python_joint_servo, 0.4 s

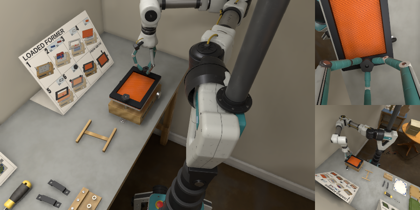R joints 82 116 -82 127 -87 86 -108, 235 -466 134, 0 0 -100, 49 -87 0, 30, tips 0 -22 199, 17 9 199, -19 11 199. Torso joints 350. Base. Camera 186 442 930, -2 -66 -75, -99 -7 9
arm.servo_j([1.429, 2.032, -1.428, 2.215, -1.521, 1.506, -1.892])
arm.gripper.move(0.030)
arm.move_thumb(0.000, -0.022, 0.199)
arm.move_index(0.017, 0.009, 0.199)
arm.move_middle(-0.019, 0.011, 0.199)
torso.move(0.350)
base.move(0.000, 0.000, 0.000)

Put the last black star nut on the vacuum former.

arm.servo_j([1.423, 2.034, -1.430, 2.210, -1.523, 1.497, -0.785])
arm.gripper.move(0.015)
arm.move_thumb(0.000, -0.014, 0.197)
arm.move_index(0.004, 0.003, 0.195)
arm.move_middle(-0.007, 0.003, 0.195)
torso.move(0.351)
